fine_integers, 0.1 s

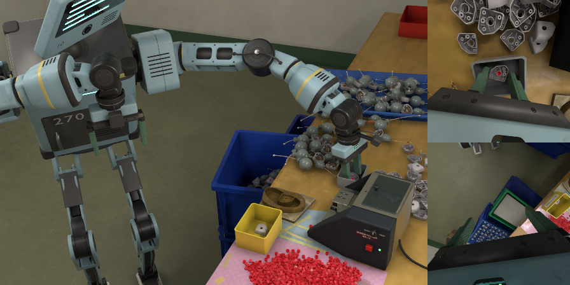R 480 61 300, 0 0 -100, 0 100 0, 110. L 506 723 25, 10 10 -99, 42 -90 -5, 43. Camera 1699 -27 1075, -80 22 -55, 31 95 -7
47993,6081,29996,-14,31408,-4,11000,50628,72321,2506,-29844,-6611,-1903,4256

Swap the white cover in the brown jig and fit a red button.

48216,6976,29291,-1081,30565,670,10100,50609,72222,5006,-29848,-6619,-1886,4556
